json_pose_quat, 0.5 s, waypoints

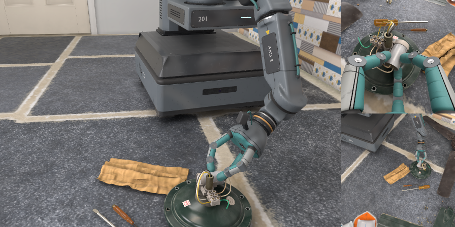R 695 -201 103, 26 -81 -53, -94 -10 -31, 23, tips 0 -23 145, 11 5 143, -20 11 145. Camera 1191 -452 527, -86 24 -45, 27 96 1
{"arm": {"position": [0.695, -0.201, 0.103], "rotation": [0.206, 0.598, -0.639, 0.437], "gripper": 0.023, "thumb": [0.000, -0.023, 0.145], "index": [0.011, 0.005, 0.143], "middle": [-0.020, 0.011, 0.145]}}

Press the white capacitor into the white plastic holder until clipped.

{"arm": {"position": [0.695, -0.207, 0.103], "rotation": [0.198, 0.599, -0.645, 0.432], "gripper": 0.008, "thumb": [-0.001, 0.000, 0.133], "index": [0.008, 0.004, 0.141], "middle": [0.002, -0.014, 0.127]}}
